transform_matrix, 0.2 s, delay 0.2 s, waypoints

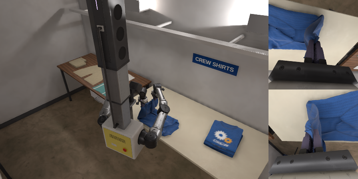R 682 31 209, 5 17 -98, -27 -95 -17, 6. L 492 84 234, 2 7 -100, 28 96 7, 4. Base. Camera -920 -734 1529, 70 45 -55, 50 -86 -7
right matrix: 0.961 -0.272 0.049 0.682 -0.276 -0.946 0.168 0.031 0.001 -0.175 -0.985 0.209; gripper: 0.006
left matrix: -0.961 0.277 0.021 0.492 0.278 0.958 0.068 0.084 -0.001 0.071 -0.997 0.234; gripper: 0.004
base: 0.000 0.000 0.000

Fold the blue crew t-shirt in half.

right matrix: 0.959 -0.279 0.053 0.682 -0.284 -0.944 0.166 0.035 0.004 -0.174 -0.985 0.209; gripper: 0.005
left matrix: -0.959 0.284 0.021 0.491 0.285 0.956 0.069 0.088 0.000 0.072 -0.997 0.234; gripper: 0.000
base: 0.000 0.000 -0.008
